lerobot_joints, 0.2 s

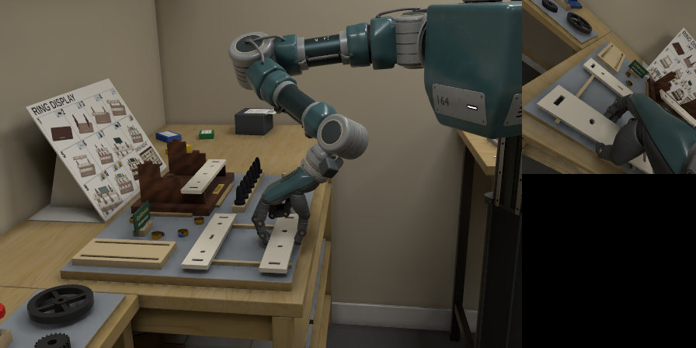R joints 84 35 -118 133 -143 100 -44, 401 -98 40, 3 -2 -100, 86 -52 4, 42, tips 15 18 124, 24 75 126, 6 75 125, -10 40 62, -21 40 56. Torso joints 740. Base. Camera 782 802 478, -34 -89 -30, -93 37 -4
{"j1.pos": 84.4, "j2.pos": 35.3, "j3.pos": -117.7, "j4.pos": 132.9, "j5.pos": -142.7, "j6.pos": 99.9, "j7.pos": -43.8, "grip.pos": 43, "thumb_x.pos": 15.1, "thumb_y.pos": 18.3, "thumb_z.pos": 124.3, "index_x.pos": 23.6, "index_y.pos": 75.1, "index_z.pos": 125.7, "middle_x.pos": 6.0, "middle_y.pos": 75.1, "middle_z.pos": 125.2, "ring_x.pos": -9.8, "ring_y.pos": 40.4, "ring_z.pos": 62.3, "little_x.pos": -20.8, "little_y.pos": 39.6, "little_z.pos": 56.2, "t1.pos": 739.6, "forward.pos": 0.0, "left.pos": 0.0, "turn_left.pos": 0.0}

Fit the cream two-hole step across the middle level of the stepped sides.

{"j1.pos": 89.0, "j2.pos": 40.0, "j3.pos": -115.8, "j4.pos": 136.3, "j5.pos": -139.3, "j6.pos": 99.6, "j7.pos": -47.3, "grip.pos": 28, "thumb_x.pos": 16.5, "thumb_y.pos": 39.8, "thumb_z.pos": 119.3, "index_x.pos": 22.7, "index_y.pos": 63.1, "index_z.pos": 123.4, "middle_x.pos": 6.0, "middle_y.pos": 63.1, "middle_z.pos": 122.2, "ring_x.pos": -9.9, "ring_y.pos": 40.5, "ring_z.pos": 60.2, "little_x.pos": -20.8, "little_y.pos": 39.6, "little_z.pos": 54.2, "t1.pos": 739.7, "forward.pos": 0.0, "left.pos": 0.1, "turn_left.pos": 0.0}
